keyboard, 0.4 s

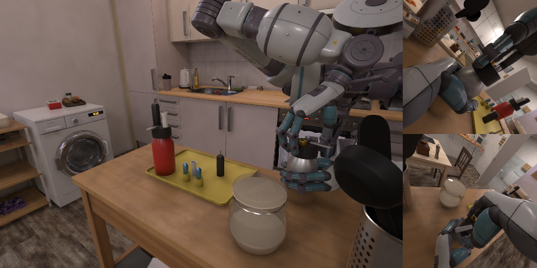R 271 240 534, -1 100 -1, -99 -1 -12, 62, tips 21 14 153, 31 93 155, 6 99 155. L 237 327 557, -93 8 36, 36 -1 93, 44, tips 22 -21 152, 30 -88 154, 6 -82 153. Base. Camera 409, -1 34 94, 100 3 0

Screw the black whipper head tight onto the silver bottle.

R> a4 r23 w1 e2 z16 thumb 0 -6 0 index -1 14 0 middle 0 7 0 L> x15
